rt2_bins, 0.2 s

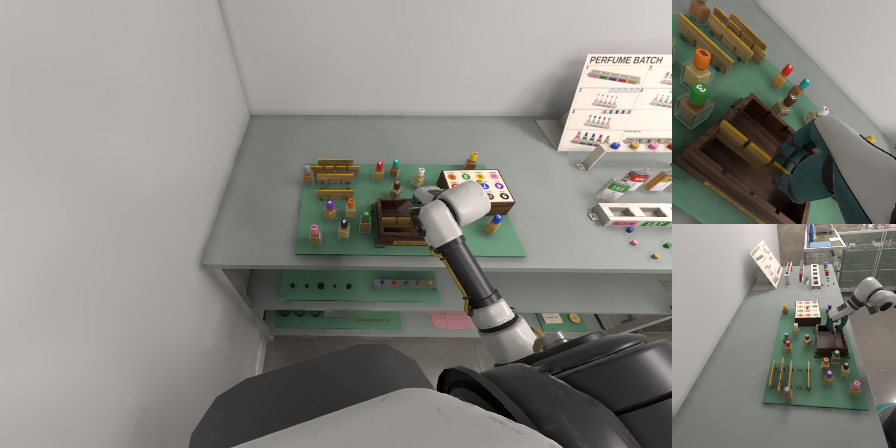R 440 -359 67, 4 -2 -100, 98 -18 4, 0, tips 14 38 124, 23 54 125, 6 52 125, -10 42 58, -22 42 52. Base. Camera 64 -25 656, 57 -16 -80, -28 -96 0

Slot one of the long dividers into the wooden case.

0 128 129 124 128 128 128 255 128 128 128 128 128 128 128 128 128 128 128 128 128 128 128 128 128 128
